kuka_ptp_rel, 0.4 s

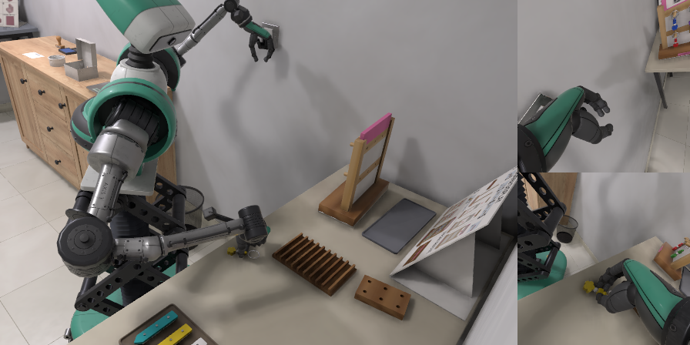R joints -28 58 24 122 96 -75 -56, 308 -292 15, -12 8 -99, 34 94 3, 7, tips 15 36 124, 24 58 125, 7 59 124, -10 40 62, -21 39 56. L joints 27 74 22 112 79 -95 14, 445 424 331, 6 -2 -100, -100 5 -6, 21, tips 15 -29 124, 24 -65 125, 7 -65 125, -10 -40 66, -22 -39 59. Torso joints 230. Base. Camera 192 -1067 738, 16 84 -52, 99 -14 6

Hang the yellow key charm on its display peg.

R: PTP_REL {A1 0.22, A2 0.25, A3 0.66, A4 0.74, A5 0.19, A6 -0.35, A7 0.94}
R: GRIP(0.0)
R: SET_ring({ring_x 0.1, ring_y -0.1, ring_z -1.3})
R: SET_little({little_x -0.1, little_y 0.4, little_z -2.7})
L: GRIP(20.7)
